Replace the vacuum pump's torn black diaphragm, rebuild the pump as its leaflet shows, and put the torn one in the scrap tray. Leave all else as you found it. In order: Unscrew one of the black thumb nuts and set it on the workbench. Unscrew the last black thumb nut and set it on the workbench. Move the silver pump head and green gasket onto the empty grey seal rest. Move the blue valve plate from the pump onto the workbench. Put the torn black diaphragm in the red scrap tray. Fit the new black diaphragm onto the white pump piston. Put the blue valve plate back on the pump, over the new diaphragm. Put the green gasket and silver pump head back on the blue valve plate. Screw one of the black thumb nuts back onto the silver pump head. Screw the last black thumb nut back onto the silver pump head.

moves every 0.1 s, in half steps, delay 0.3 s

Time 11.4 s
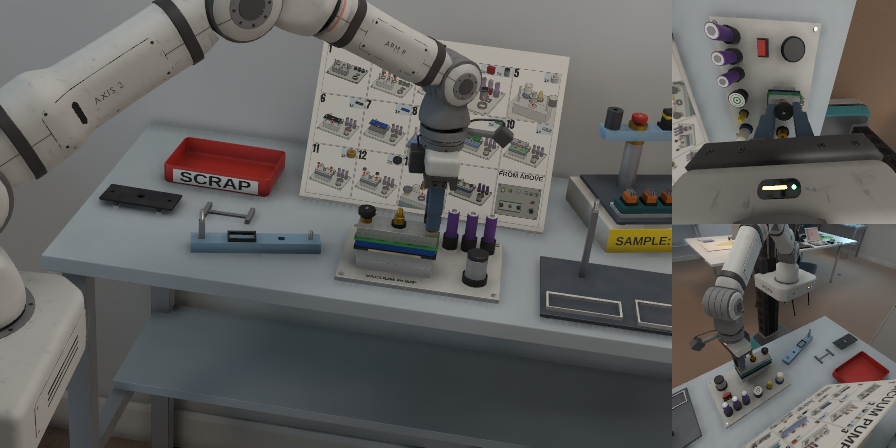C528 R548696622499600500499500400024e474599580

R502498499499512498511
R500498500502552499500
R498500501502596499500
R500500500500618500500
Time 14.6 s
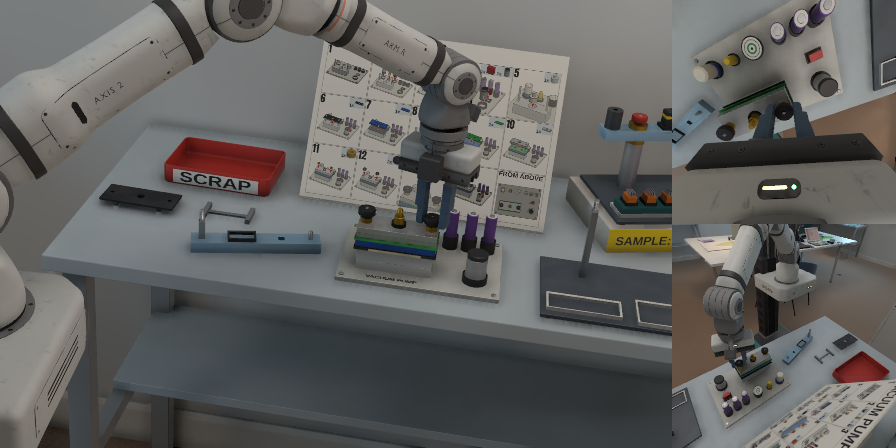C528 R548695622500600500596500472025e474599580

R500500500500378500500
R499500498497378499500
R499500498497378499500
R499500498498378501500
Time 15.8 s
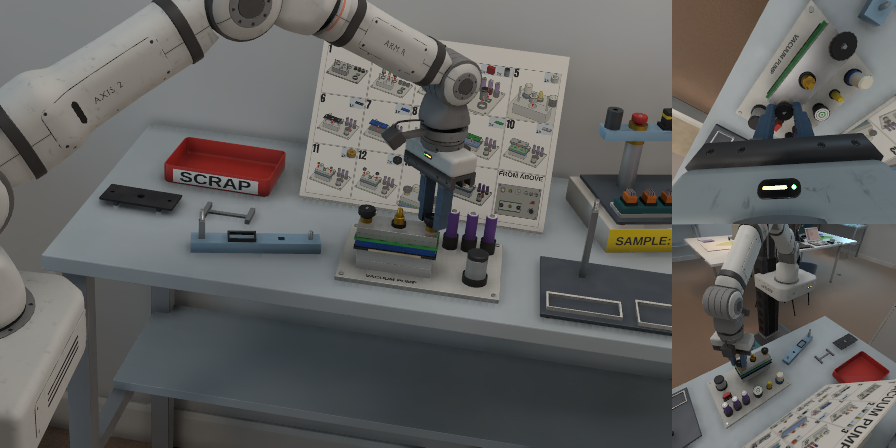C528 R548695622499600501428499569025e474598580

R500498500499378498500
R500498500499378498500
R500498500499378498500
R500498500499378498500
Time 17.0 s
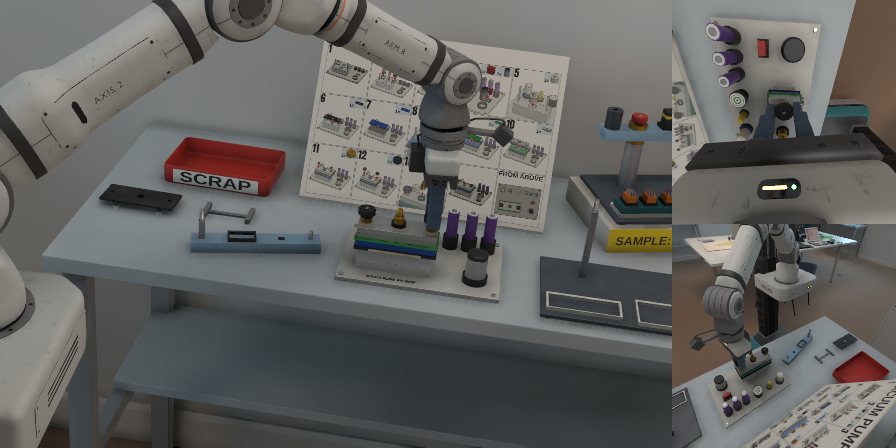C528 R548695622500600500499500400025e474599580

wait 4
R500496500500502500515
R500496500500512500510
R500496500500552500500
R499500498500596500500
R499502498500618500500
R500500500500622500500
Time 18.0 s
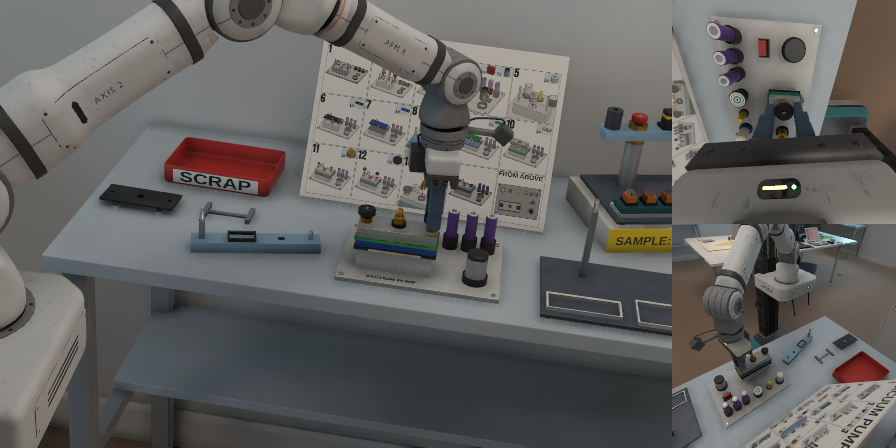C528 R548695622500600500492500400035e473598580

R498500501502622499500
R498500501502622499500
R500500500501622502500
R502498499501622502500
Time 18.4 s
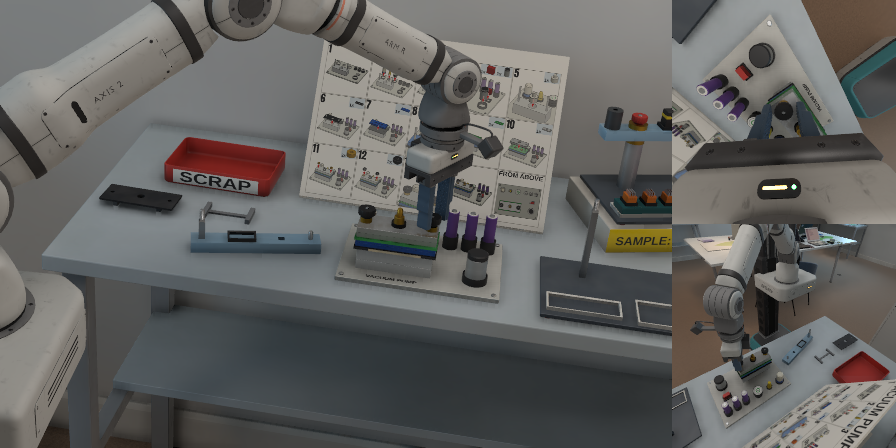C528 R548695622500600500420500440035e473598580

R500500500501622502500
R499500498502622499500
R500500500502622499500
R500500500500622500500
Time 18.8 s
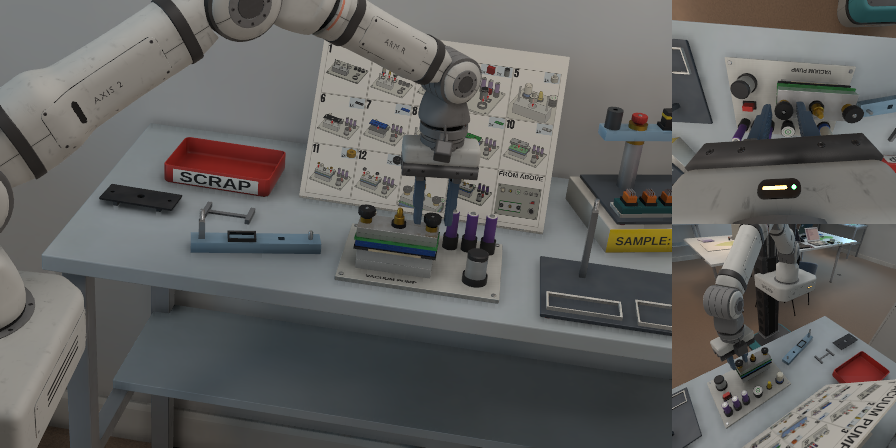C528 R548695622500600500403500524035e474598580

R500500500501622502500
R500500500503622501500
R499498498502622499500
R500498500500622500500
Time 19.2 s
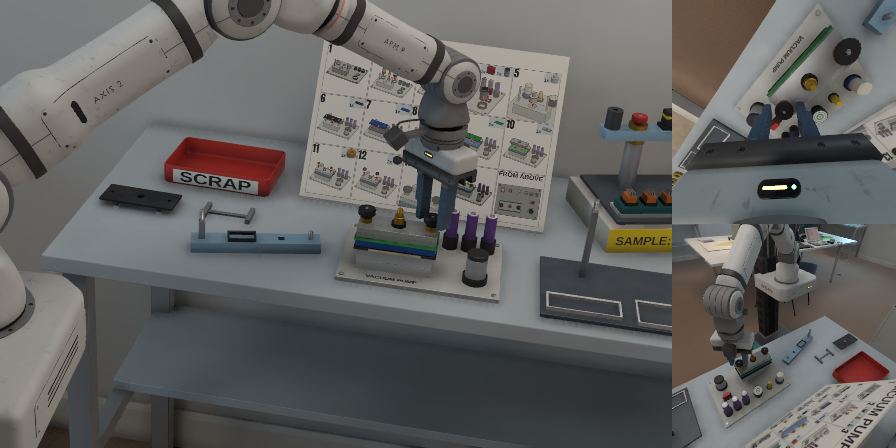C528 R548695622500600500457500590035e473598580

R500500500501622502500
R500502500503622501500
R500500500502622499500
R498498501500622500500
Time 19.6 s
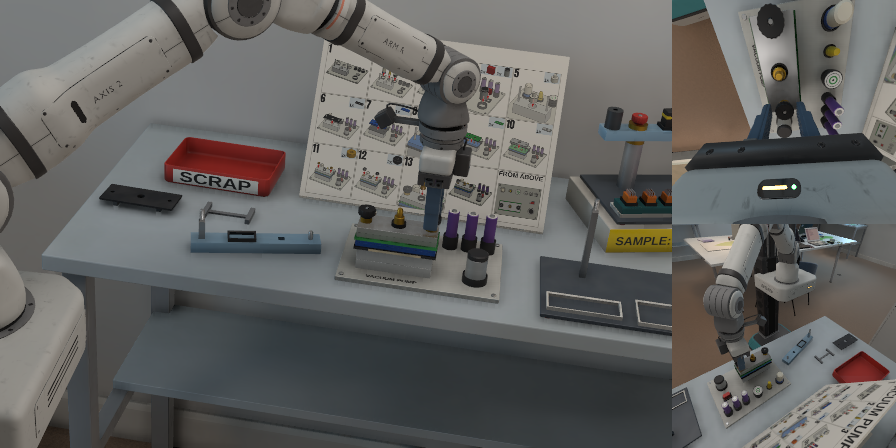C528 R548695622500600500543500590035e474598580

R500498500500622500500
R500500500502622499500
R500500500502618499500
R500500500501608502484
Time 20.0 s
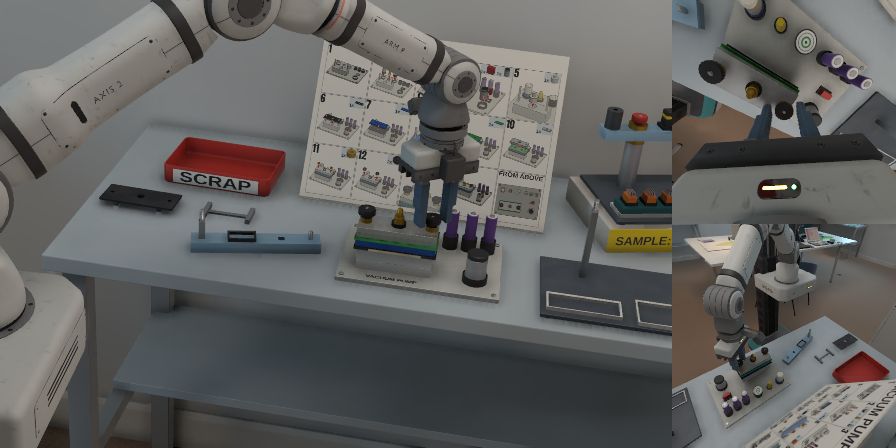C528 R548695622500600500597500524035e473598580

R500500500500570500500
R500500500500522500500
R500498500500458500500
R500498500500406500500
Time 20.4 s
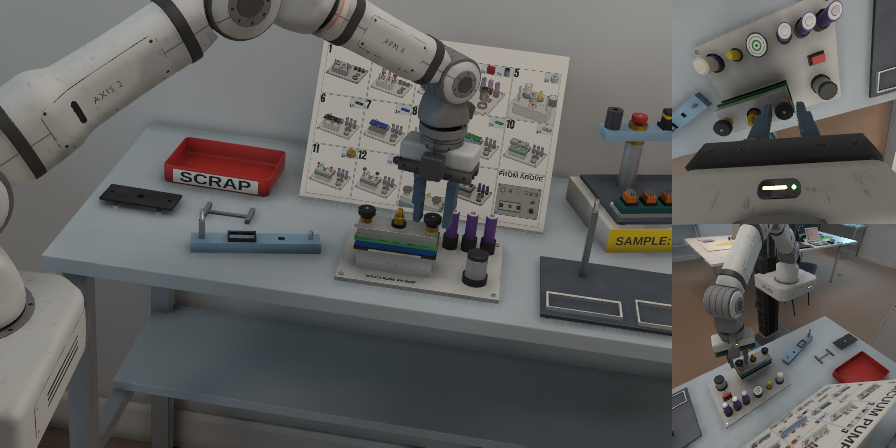C528 R548695622500600500585500447035e473598580

R500498500500382500500
R500498500500378500500
R500498500499378498490
R500498500499378498500
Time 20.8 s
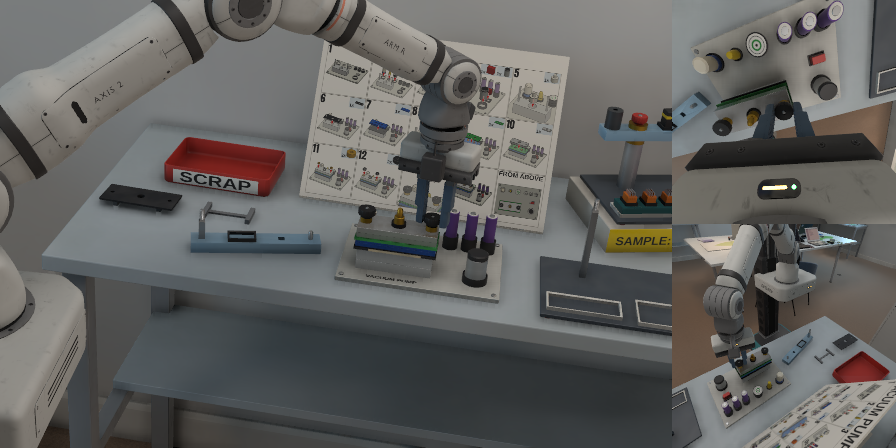C528 R548695622500600500599500483026e473598580

R500498500497378499500
R500498500497378499500
R500498500499376498500
R500498500498376501500
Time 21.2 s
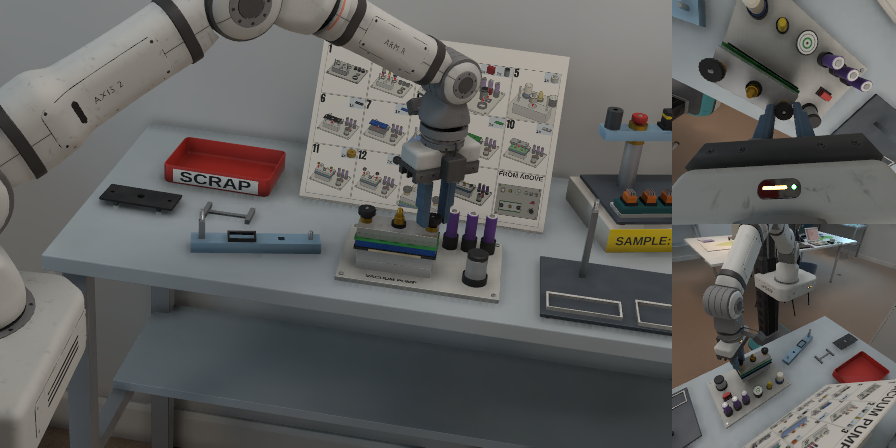C528 R548695622500600500576500565026e473598580

R500498500497378499500
R500498500497378499500
R499498498497378499500
R499498498497378499500
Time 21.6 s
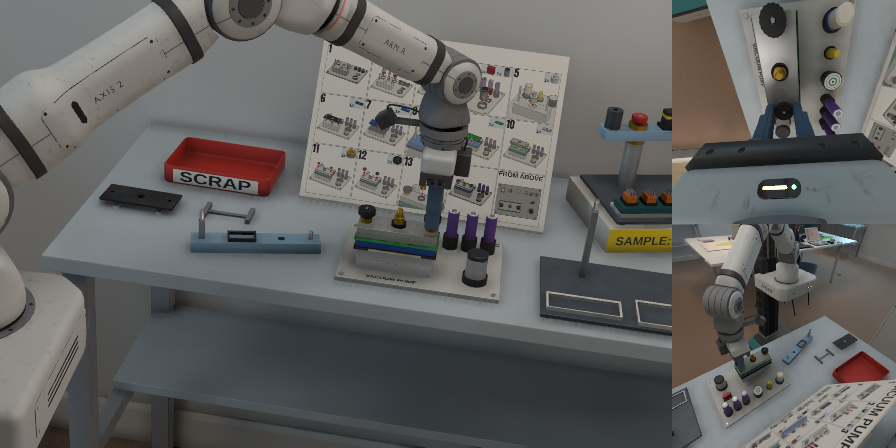C528 R548695622500600500497500600026e474598580

R499498498497378499500
R499498498497378499500
R499498498497378497500
R499498498498378496500
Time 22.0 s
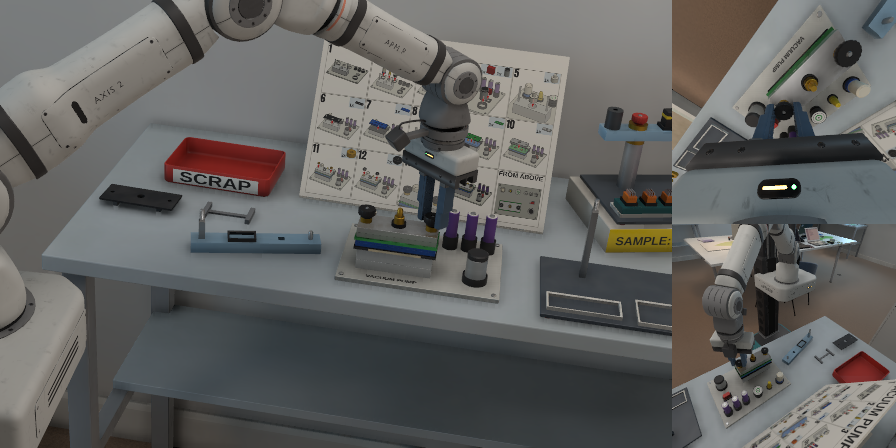C528 R548695622499600501421499561026e474598580

R499498498499378498500
R499498498499378498500
R500498500499378498500
R500498500499376498500
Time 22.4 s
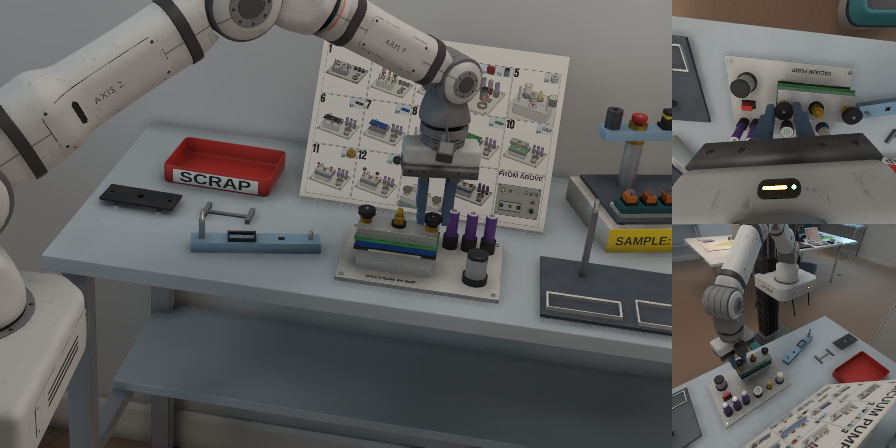C528 R548695622499600500403499477026e474599580

R500498500499376498500
R500498500499386498500
R500498500499428498500
R500498500499472498500
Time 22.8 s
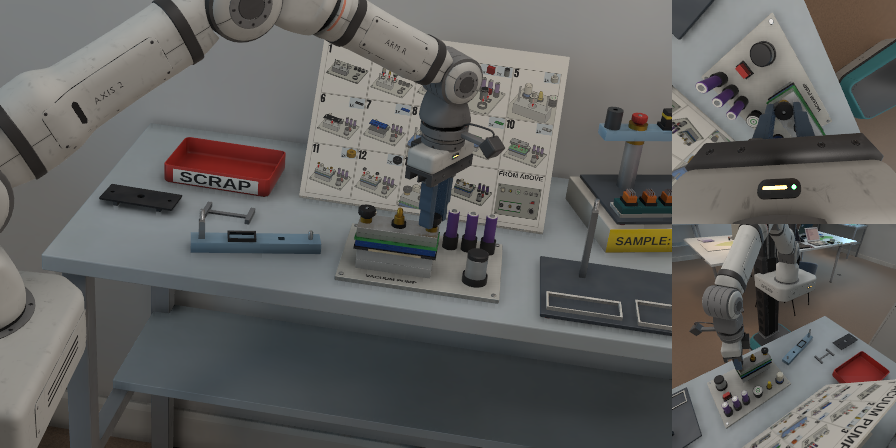C528 R548695622499600500457500410026e474599580

hold
hold
R500498500500502500515
R500498500500512500509
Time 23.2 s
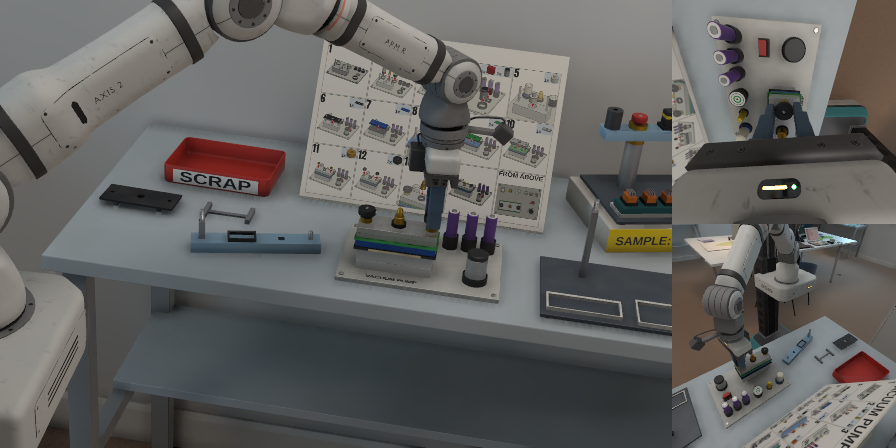C528 R548695622500600500499500400026e474598580

R499498498500552500500
R499500498500596500500
R500500500500618500500
R500500500500622500500
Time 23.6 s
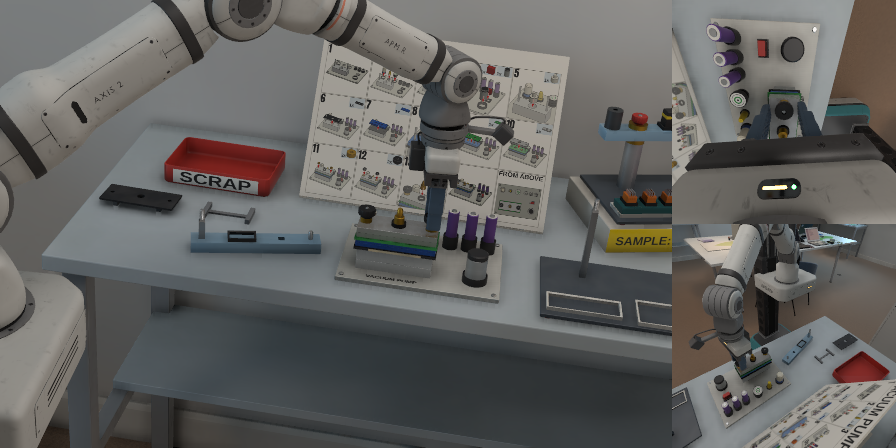C528 R548695622500600500492500400041e474598580

R500500500500622500500
R500500500502622499500
R500500500502622499500
R500498500500622500500
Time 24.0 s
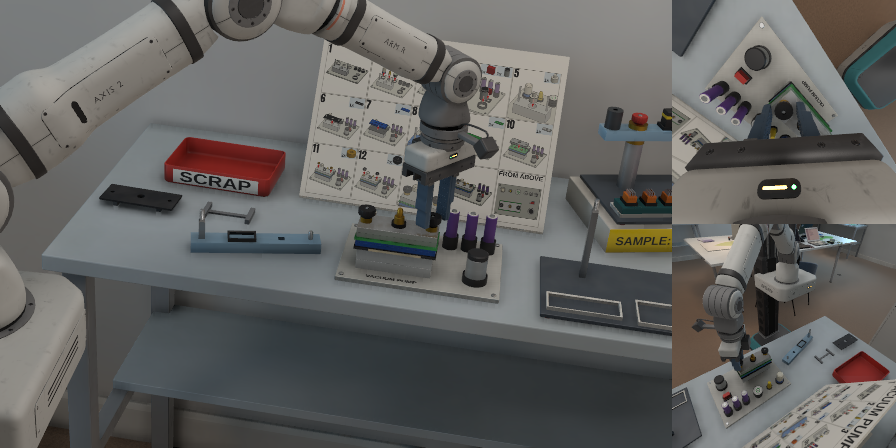C528 R548695622500600500414500449035e473598580

R500498500501622502500
R500500500503622501500
R499500498502622499500
R500500500500622500500
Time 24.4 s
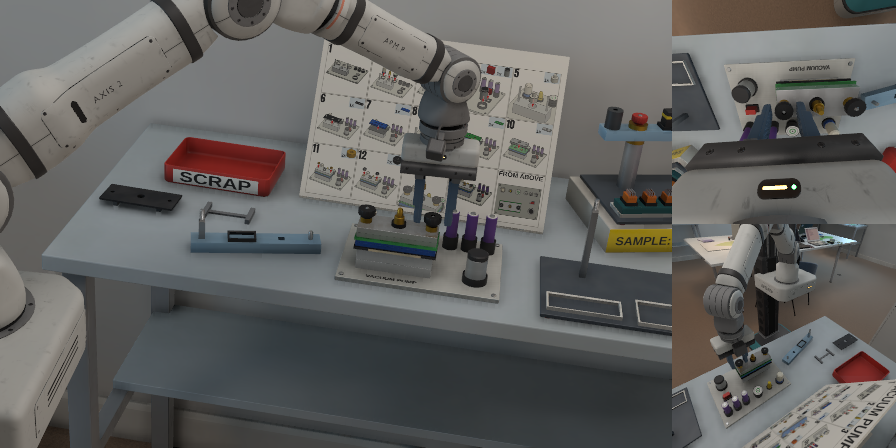C528 R548695622500600500406500534035e473598580

R500500500501622502500
R500500500501622502500
R499498498502622499500
R498500501502622499500
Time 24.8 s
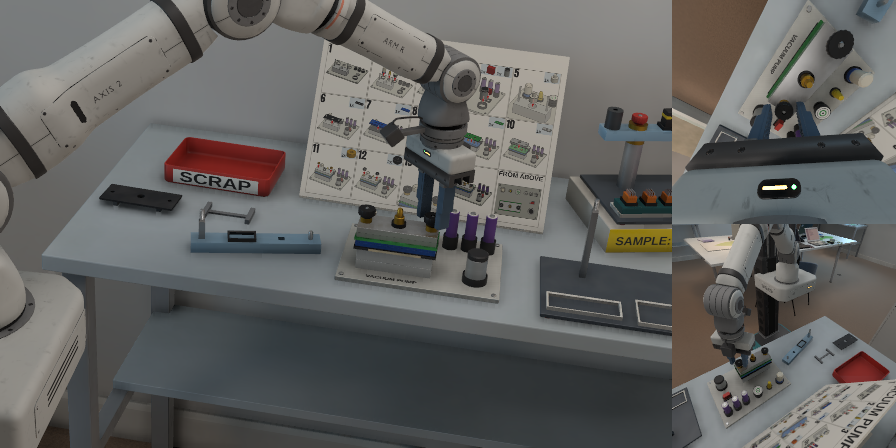C528 R548695622500600500467500594035e473598580

R500500500502622499500
R500500500501622502500
R500498500501622502500
R500500500500622500500
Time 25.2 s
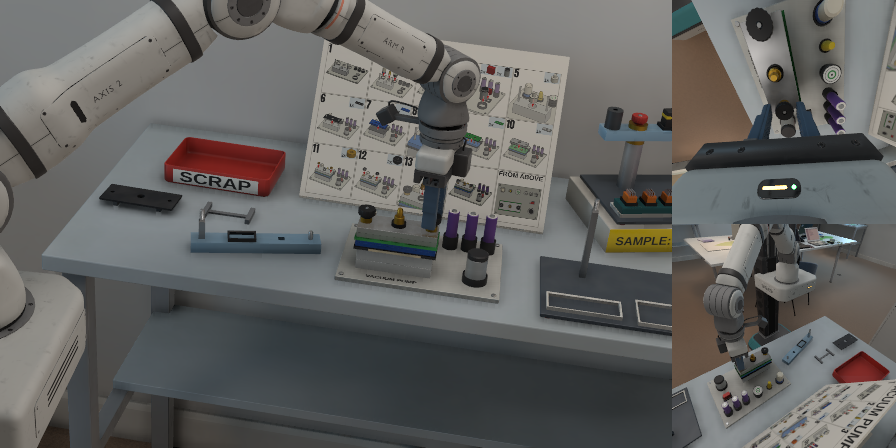C528 R548695622500600500553500585035e473598580

R500500500502622499500
R500500500502622499500
R500498500502618499500
R500500500500608500484
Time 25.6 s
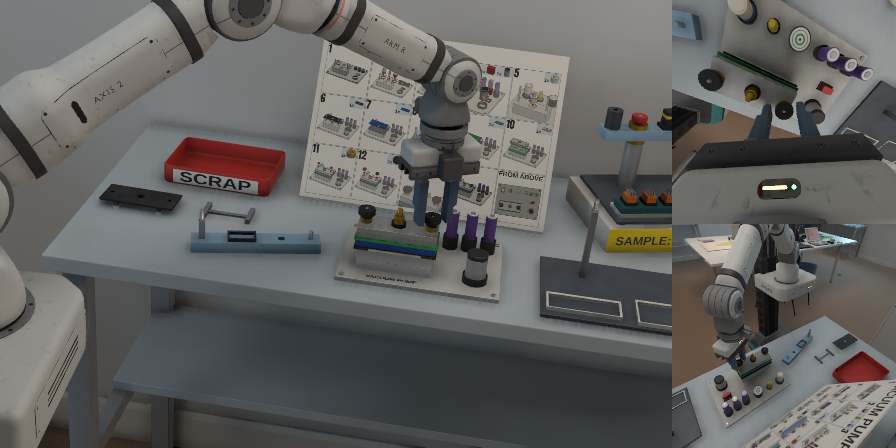C528 R548695622500600500599500513035e473598580

R500500500500570500500
R500500500500522500500
R500498500500458500500
R500498500500406500500
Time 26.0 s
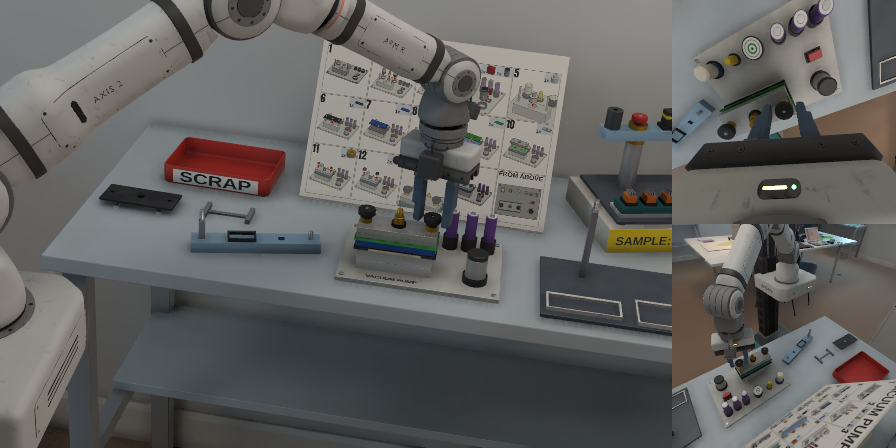C528 R548695622500600500583500444029e473598580

R500498500500382500500
R500498500500378500500
R500498500497378499490
R500498500497378499500
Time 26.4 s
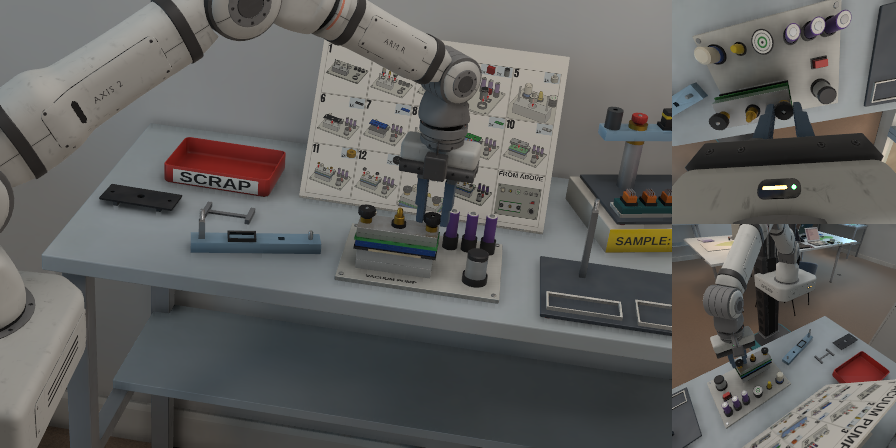C528 R548695622500600500600500494026e473598580

R500498500500378500500
R500498500500376500500
R500498500499376498500
R500498500499378498500
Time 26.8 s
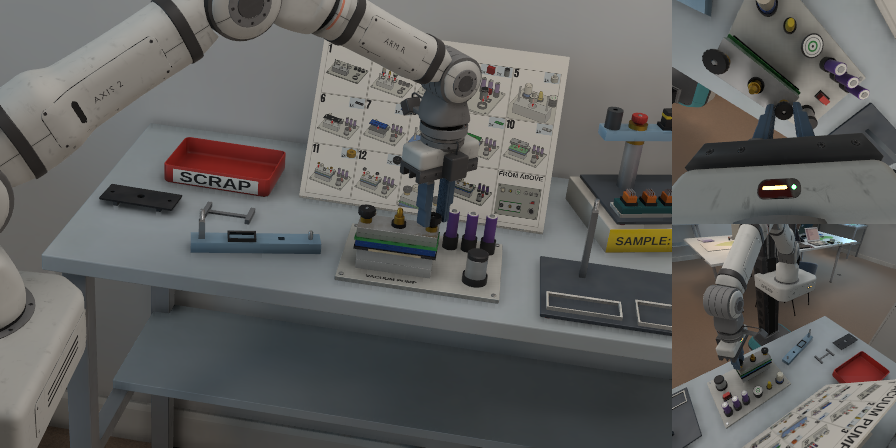C528 R548695622500600500568500573026e473598580

R500498500497378499500
R500498500497378499500
R500498500497378499500
R499498498497378499500
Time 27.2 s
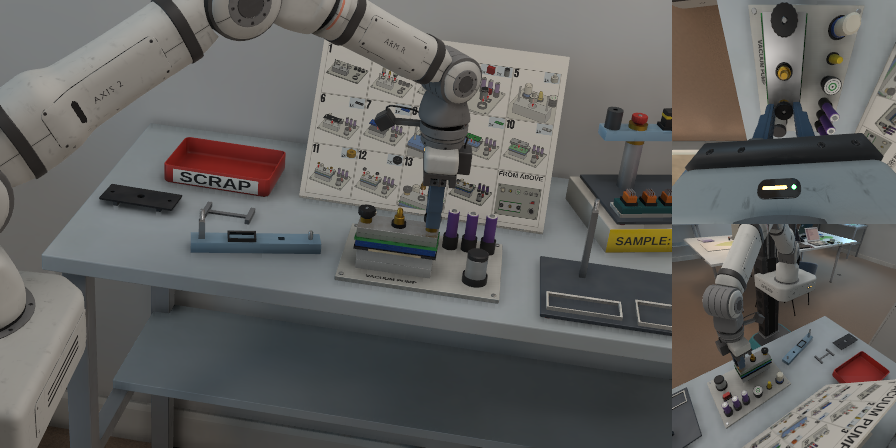C528 R548695622500600500486500599026e473598580

R499498498497378499500
R499498498497378499500
R499498498497378499500
R499498498499378498500
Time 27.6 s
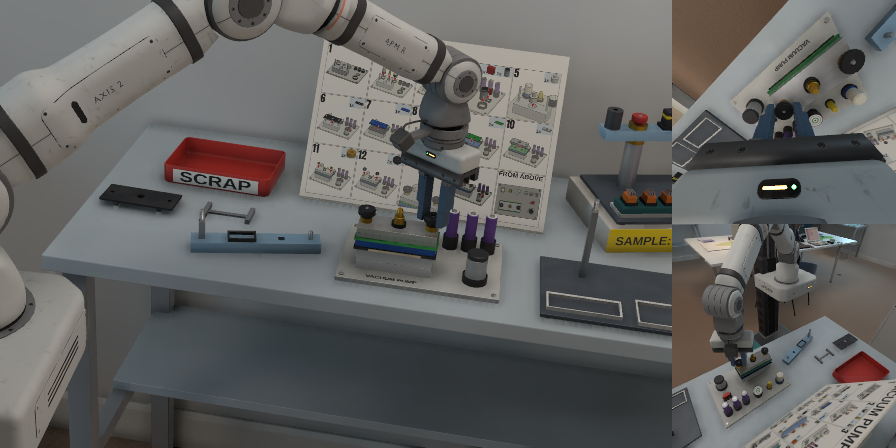C528 R548695622499600501414499552026e473598580

R499498498499376498500
R499498498498376496500
R500498500498378496500
R500498500499378498500
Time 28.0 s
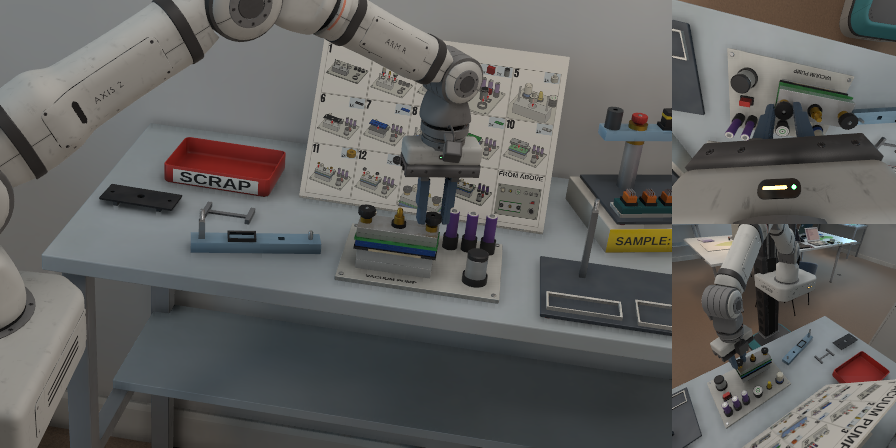C528 R548695622499600500406499466026e474598580

R500498500499378498500
R500498500499386498500
R500498500499428498500
R500498500500472500500
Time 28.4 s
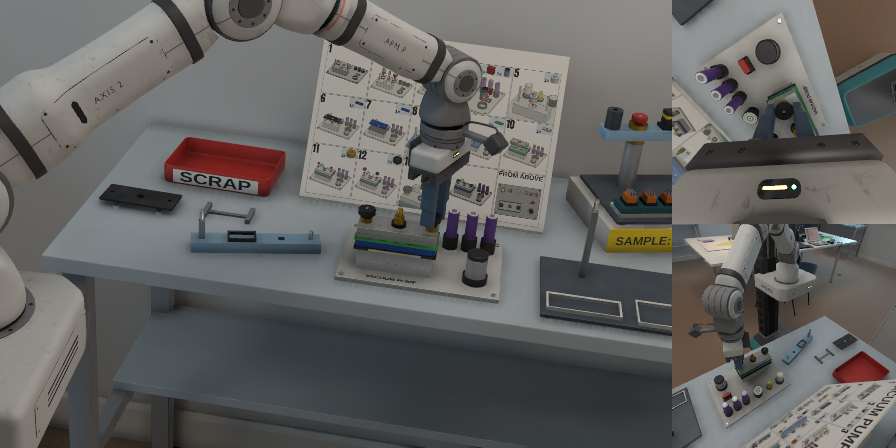C528 R548695622500600500467500406025e473598580

hold
hold
R500498500500502500514
R500498500500512500509
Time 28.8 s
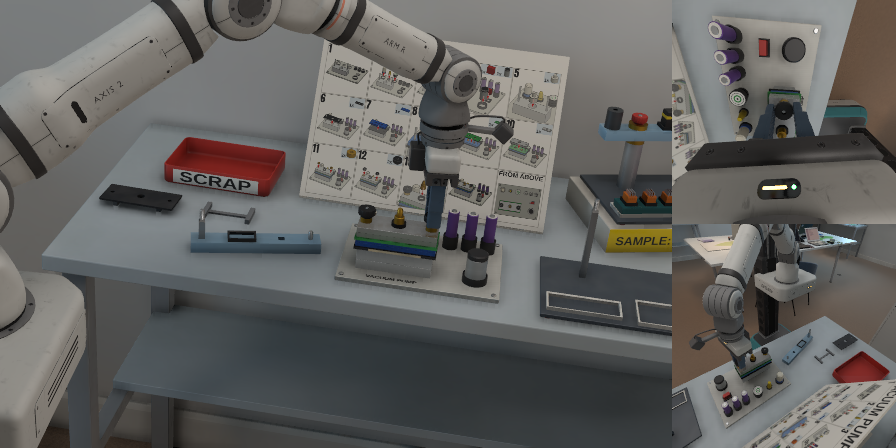C528 R548695622500600500499500400025e473598580

R499498498500552500500
R499500498500594500500
R500500500502618499500
R500500500502622499500
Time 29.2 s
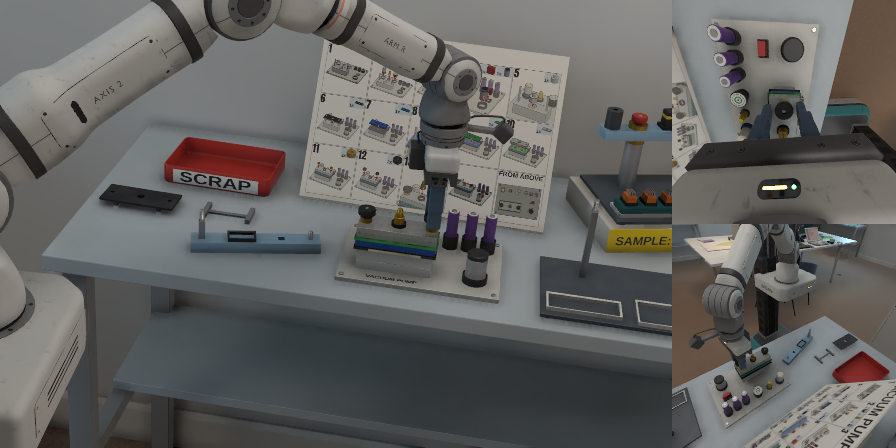C528 R548694622500600500491500400034e473598580

R500500500501622502500
R500500500501622502500
R500502500500622500500
R500500500500622500500
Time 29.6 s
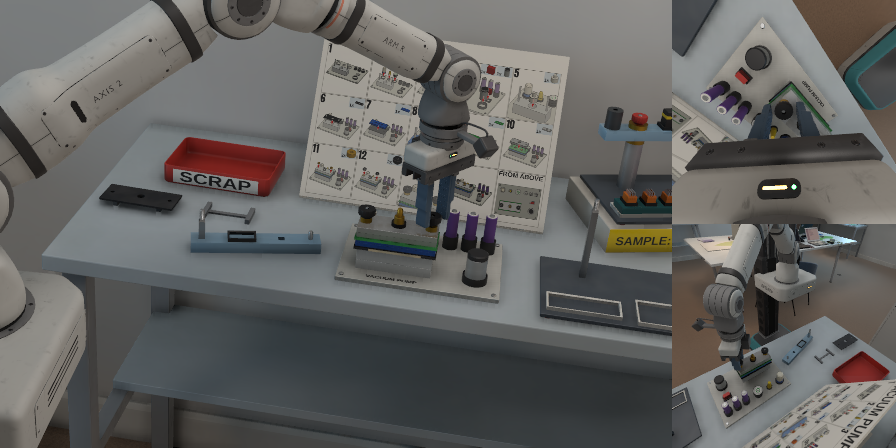C528 R548694622500600500414500449034e473598580

R498500501502622499500
R500500500502622499500
R500498500501622502500
R500500500501622502500
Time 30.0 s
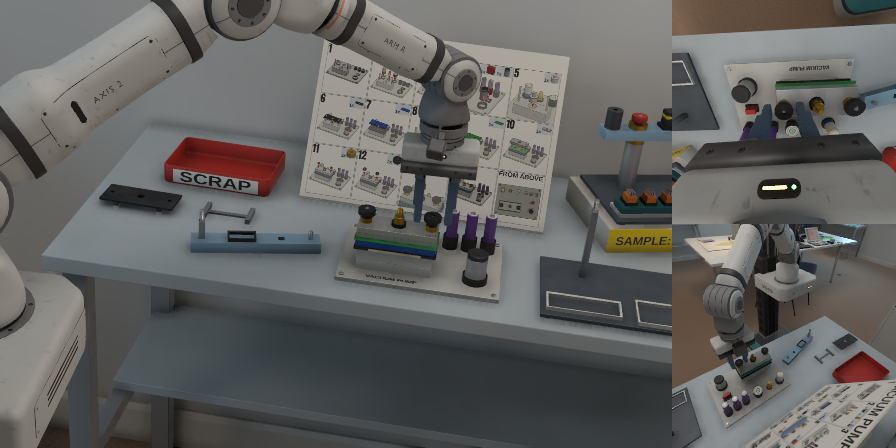C528 R548695622500600500406500534034e473598580

R499502498500622500500
R499500498502622499500
R500498500502622499500
R500500500503622501500
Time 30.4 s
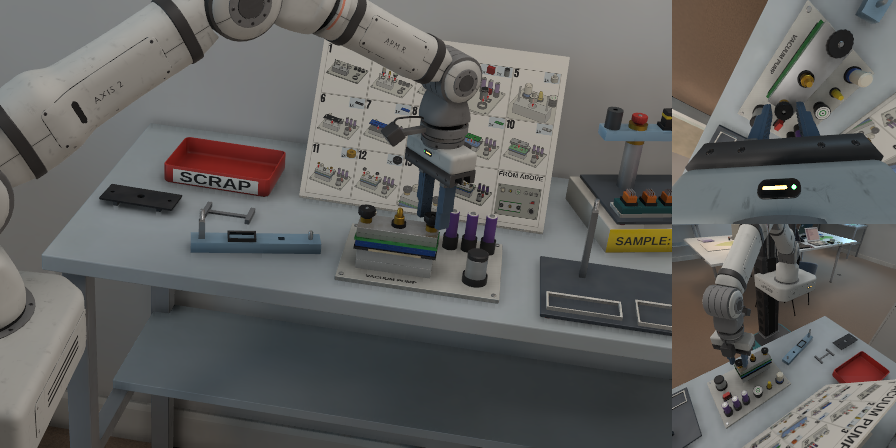C528 R548695622500600500467500594034e473598580

R500500500501622502500
R500500500500622500500
R500500500500622500500
R498500501502622499500
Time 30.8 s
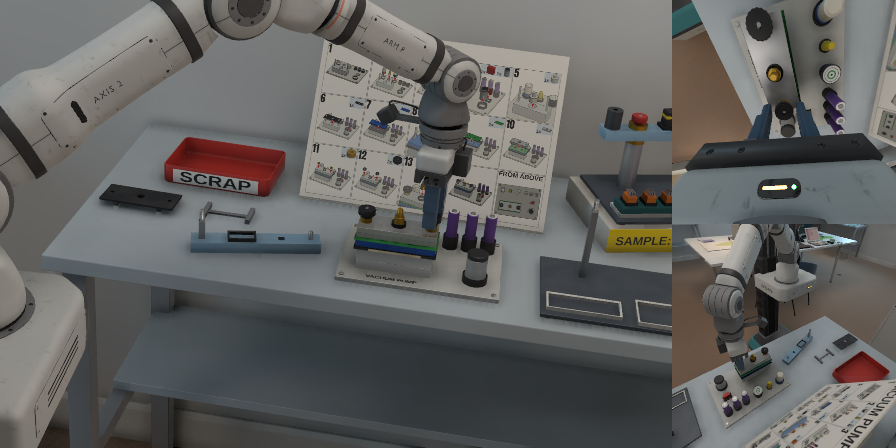C528 R548695622500600500552500585034e473598580

R500500500502622499500
R500498500502622499500
R500498500500618500500
R500500500501608502484
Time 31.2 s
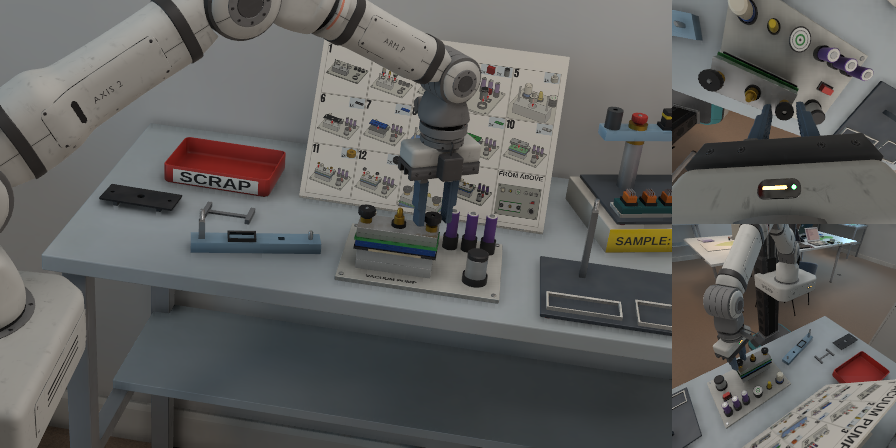C528 R548695622500600500599500513034e473598580

R500500500500570500500
R500500500500522500500
R500498500500458500500
R500500500500406500500
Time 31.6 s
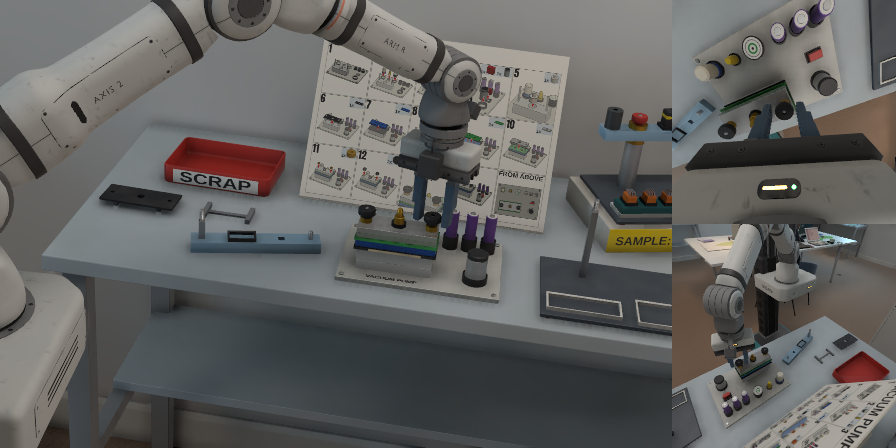C528 R548695622500600500583500444031e473598580

R500500500500382500500
R500500500500378500491
R500500500499378498500
R500500500499378498500
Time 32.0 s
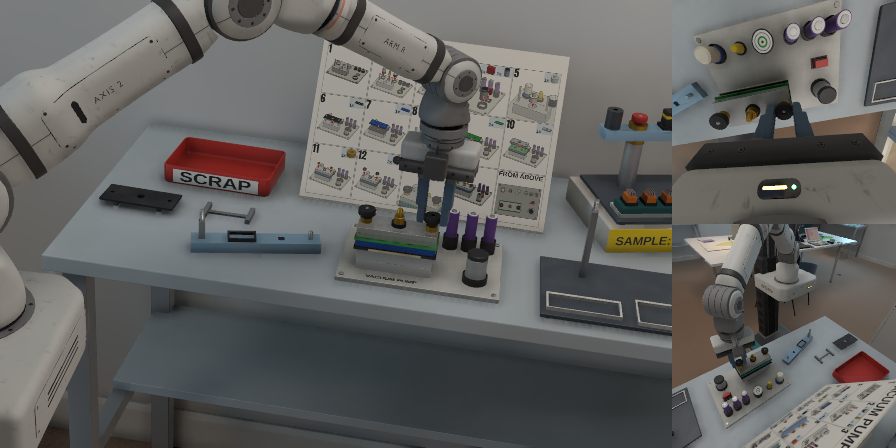C528 R548695622500600500600500494024e473598580

R500500500499378498500
R498500501499378498500
R498500501499376498500
R498500501499376498500
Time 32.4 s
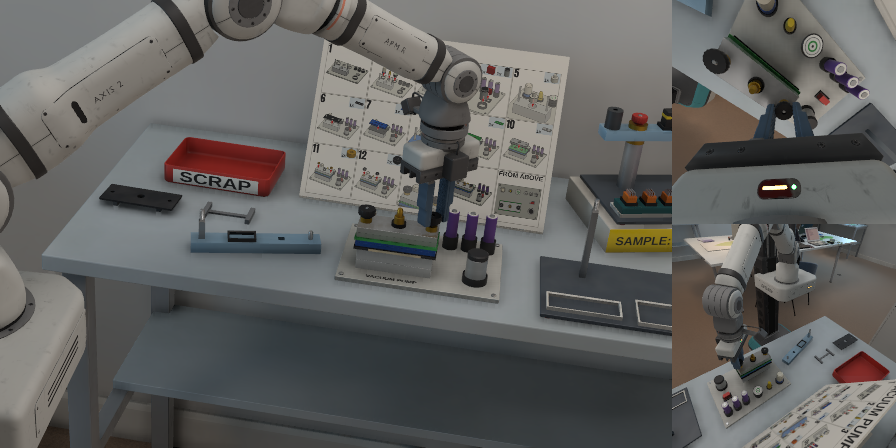C528 R548695622500600500568500573024e473598580

R498500501499378498500
R497500499497378499500
R497500499497378499500
R499500498497378499500
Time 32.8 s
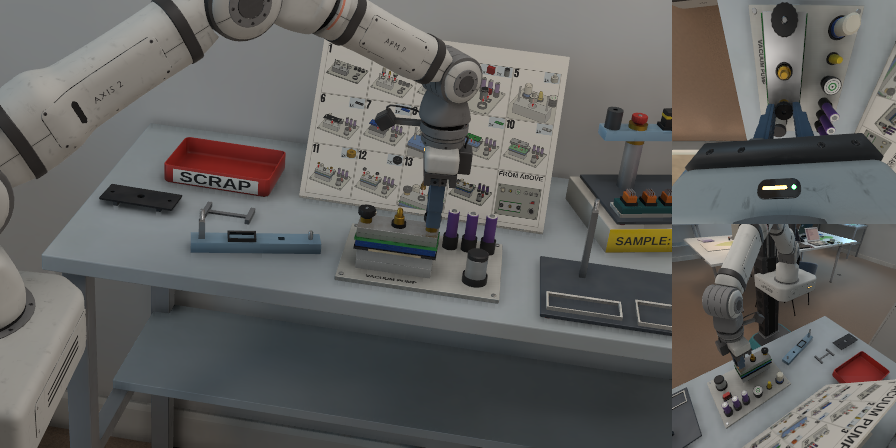C528 R548695622500600500486500599024e473598580

R499500498497378499500
R499500498497378499500
R499500498497378499500
R499498498497378499500
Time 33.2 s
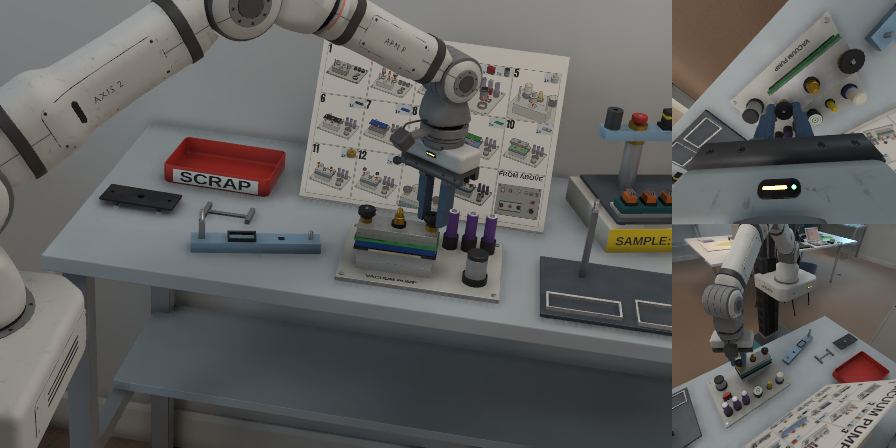C528 R548695622499600501414499552024e474598580

R499498498499378498500
R499498498499376498500
R499498498498376496500
R500498500499378498500
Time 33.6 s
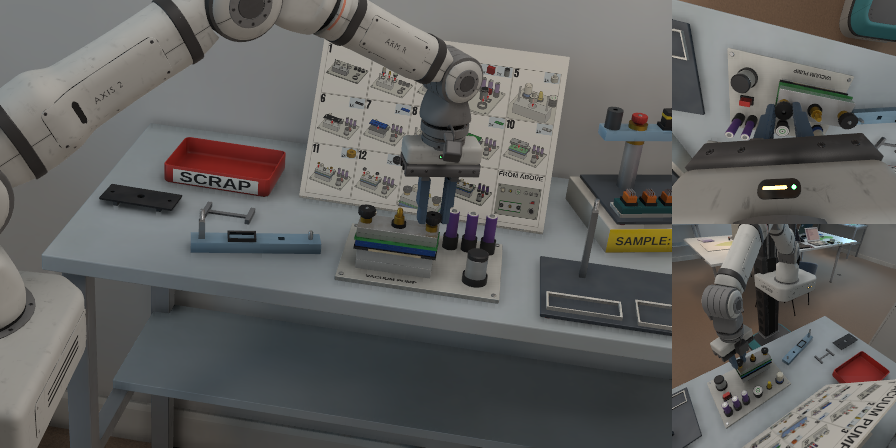C528 R548694622499600500406499466024e474598580

R500496500500378500500
R500494500500386500500
R500494500499428498500
R500498500499472498500
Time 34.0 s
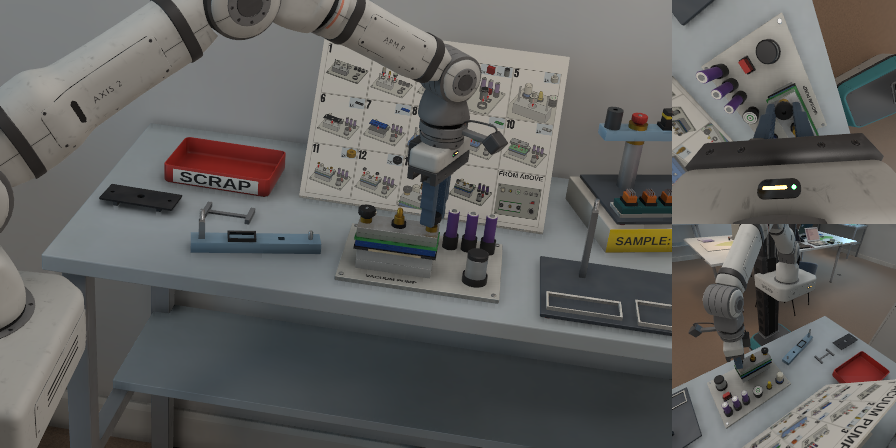C528 R548694622500600500467500406024e473598580

R500500500
hold
hold
R500482500
